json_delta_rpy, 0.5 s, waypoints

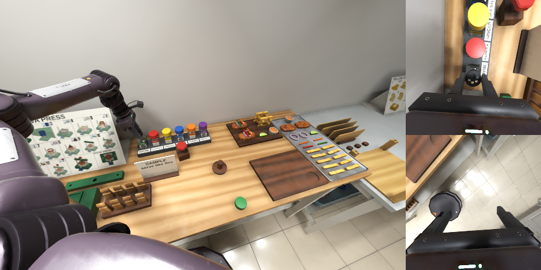R 362 -505 269, 0 0 -100, 0 -100 0, 110. L 495 521 132, 10 -15 -98, -81 -58 1, 38. Base. Head 20 44. Camera 132 29 620, 67 25 -70, 34 -94 0

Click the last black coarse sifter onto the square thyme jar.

{"right": {"position": {"x": -0.4, "y": -0.9, "z": -0.3}, "rotation": {"roll": 0.1, "pitch": 0.0, "yaw": 0.0}}, "left": {"position": {"x": 0.4, "y": -0.1, "z": -1.4}, "rotation": {"roll": 0.3, "pitch": -0.1, "yaw": 0.1}, "grip": 0.19}, "base": {"forward": -0.3, "left": 0.4, "turn_left": 0.0}}
